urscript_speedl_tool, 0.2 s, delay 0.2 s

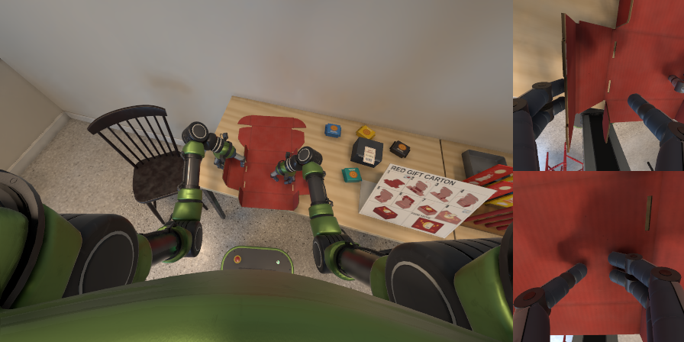R 122 880 391, -4 100 1, 100 5 -8, 25, tips 0 -22 145, 12 20 146, -12 20 146. L -106 776 417, 18 98 -1, 98 -18 -7, 70, tips 0 44 146, 12 -43 147, -12 -43 146. Base. Camera 1700, 0 90 45, 100 0 0

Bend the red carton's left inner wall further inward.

speedl(in_tool([0.000, 0.000, 0.000, 0.00, 0.00, 0.00]), a=5) # right
rq_move(200) # right
set_thumb([0.000, 0.000, 0.000]) # right
set_index([0.000, 0.005, 0.005]) # right
set_middle([0.000, 0.000, 0.000]) # right
speedl(in_tool([-0.004, 0.095, 0.035, -0.11, 0.01, 0.00]), a=5) # left
rq_move(113) # left
set_thumb([0.000, 0.000, 0.000]) # left
set_index([0.000, 0.000, 0.000]) # left
set_middle([0.000, 0.000, 0.000]) # left
set_base([0.000, 0.000, 0.00])
